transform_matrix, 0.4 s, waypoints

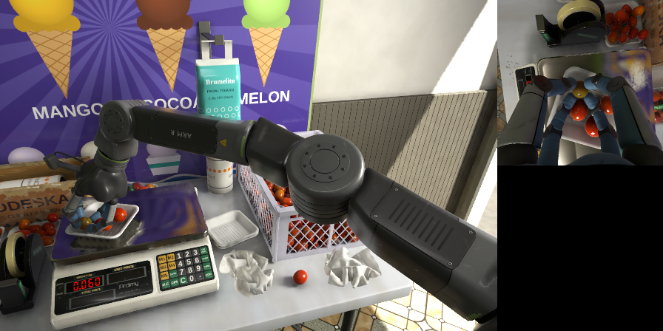R 574 539 149, 10 47 -88, 68 -67 -29, 22, tips 0 -19 146, 19 0 146, 0 20 147, -19 0 146. Camera -52 366 581, 85 -24 -47, -27 -96 1
matrix: 0.725 0.682 0.096 0.574 0.571 -0.673 0.471 0.539 0.386 -0.286 -0.877 0.149; gripper: 0.022; thumb: 0.000 -0.019 0.146; index: 0.019 0.000 0.146; middle: 0.000 0.020 0.147; ring: -0.019 0.000 0.146

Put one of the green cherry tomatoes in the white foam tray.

matrix: 0.723 0.684 0.098 0.574 0.571 -0.672 0.472 0.539 0.389 -0.285 -0.876 0.149; gripper: 0.029; thumb: 0.000 -0.023 0.146; index: 0.023 0.000 0.146; middle: 0.000 0.024 0.147; ring: -0.022 0.000 0.147
